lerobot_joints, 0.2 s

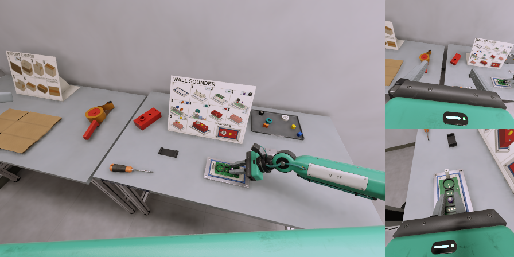R joints 40 67 -77 117 -87 26 -48, 444 -193 50, 21 73 -65, 96 -27 1, 23. L joints 11 55 45 133 -98 95 7, 441 456 474, 83 -25 -50, -30 -95 -2, 110. Torso joints 745. Base. Head -2 49. Camera 131 -3 684, 66 -3 -75, -4 -100 0
{"right_j1.pos": 39.8, "right_j2.pos": 67.5, "right_j3.pos": -77.1, "right_j4.pos": 117.4, "right_j5.pos": -86.7, "right_j6.pos": 26.1, "right_j7.pos": -48.0, "right_grip.pos": 21, "left_j1.pos": 10.6, "left_j2.pos": 55.4, "left_j3.pos": 45.2, "left_j4.pos": 132.8, "left_j5.pos": -98.2, "left_j6.pos": 94.6, "left_j7.pos": 7.1, "left_grip.pos": 100, "t1.pos": 745.3, "forward.pos": 0.0, "left.pos": 0.0, "turn_left.pos": 0.0, "pan.pos": -2.3, "tilt.pos": 48.6}

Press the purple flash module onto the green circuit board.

{"right_j1.pos": 39.8, "right_j2.pos": 67.5, "right_j3.pos": -77.2, "right_j4.pos": 117.3, "right_j5.pos": -86.6, "right_j6.pos": 26.0, "right_j7.pos": -48.1, "right_grip.pos": 21, "left_j1.pos": 10.6, "left_j2.pos": 55.4, "left_j3.pos": 45.2, "left_j4.pos": 132.8, "left_j5.pos": -98.2, "left_j6.pos": 94.6, "left_j7.pos": 7.1, "left_grip.pos": 100, "t1.pos": 745.2, "forward.pos": 0.0, "left.pos": 0.1, "turn_left.pos": 0.0, "pan.pos": -2.4, "tilt.pos": 48.6}
